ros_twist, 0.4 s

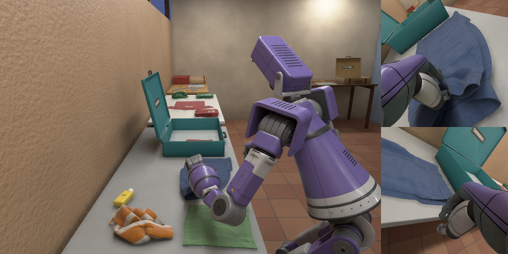R 391 -232 74, 18 -1 -98, 98 -2 18, 12, tips 15 34 124, 21 60 125, 4 61 125, -12 61 122. L 466 123 17, 4 -5 -100, -63 78 -6, 0, tips 21 -46 120, 22 -62 125, 3 -57 124, -13 -54 122. Base. Camera -294 1048 683, 63 -72 -28, -76 -65 -2

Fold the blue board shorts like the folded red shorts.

right_twist: {linear: {x: 0.000, y: 0.000, z: 0.000}, angular: {x: 0.00, y: 0.00, z: 0.00}}
right_gripper: {position: 0.012}
right_thumb: {thumb_x: 0.000, thumb_y: 0.000, thumb_z: 0.000}
right_index: {index_x: 0.000, index_y: 0.000, index_z: 0.000}
right_middle: {middle_x: 0.000, middle_y: 0.000, middle_z: 0.000}
right_ring: {ring_x: 0.000, ring_y: 0.000, ring_z: 0.000}
left_twist: {linear: {x: -0.001, y: 0.000, z: 0.032}, angular: {x: 0.00, y: 0.00, z: 0.00}}
left_gripper: {position: 0.000}
left_thumb: {thumb_x: 0.000, thumb_y: -0.003, thumb_z: 0.000}
left_index: {index_x: 0.000, index_y: 0.000, index_z: 0.000}
left_middle: {middle_x: 0.000, middle_y: 0.000, middle_z: 0.000}
left_ring: {ring_x: 0.000, ring_y: 0.003, ring_z: 0.000}
cmd_vel: {linear: {x: 0.000, y: 0.000}, angular: {z: 0.000}}
